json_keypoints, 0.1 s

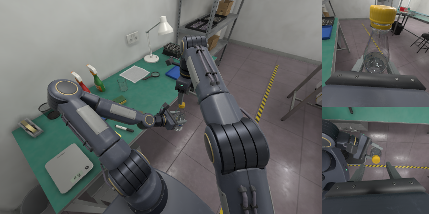R 422 229 337, 0 0 -100, 99 13 0, 64. L 433 227 170, 83 -38 -41, -42 -91 0, 57. Camera 33 52 744, 51 41 -76, 62 -78 0
{"right": {"points": [422.2, 229.2, 456.7, 380.3, 224.2, 336.9, 463.3, 234.7, 336.6]}, "left": {"points": [334.0, 273.1, 219.0, 417.1, 192.2, 169.6, 449.4, 262.3, 169.6]}}

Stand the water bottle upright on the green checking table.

{"right": {"points": [422.3, 229.3, 456.7, 380.4, 224.3, 336.9, 463.3, 234.8, 336.6]}, "left": {"points": [333.9, 273.3, 219.2, 417.6, 193.7, 169.9, 448.8, 261.2, 169.7]}}
